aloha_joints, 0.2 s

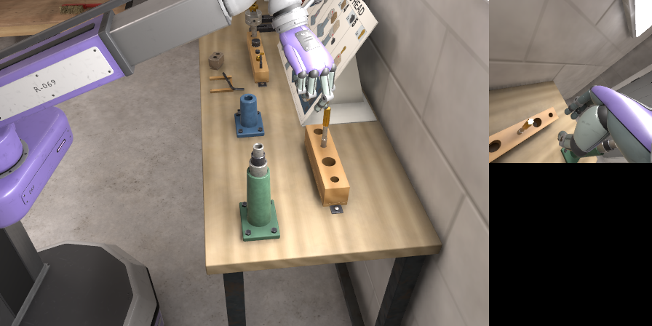R joints -13 110 182 -32 -91 56, 740 70 209, -1 -1 -100, 65 -76 0, 31, tips 15 24 122, 24 70 123, 6 71 123, -9 31 78, -18 32 70. Torso joints 486. Camera 721 -673 705, -12 74 -67, 99 13 -3
[-0.234, 1.916, 0.182, -0.567, -1.584, 0.984, 0.34, 0.015, 0.024, 0.122, 0.024, 0.070, 0.123, 0.006, 0.071, 0.123, -0.009, 0.031, 0.078, -0.018, 0.032, 0.070, 0.486]

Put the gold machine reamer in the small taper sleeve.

[-0.277, 1.884, 0.203, -0.573, -1.561, 1.024, 0.33, 0.015, 0.024, 0.122, 0.024, 0.070, 0.123, 0.006, 0.071, 0.123, -0.009, 0.031, 0.078, -0.018, 0.032, 0.070, 0.486]
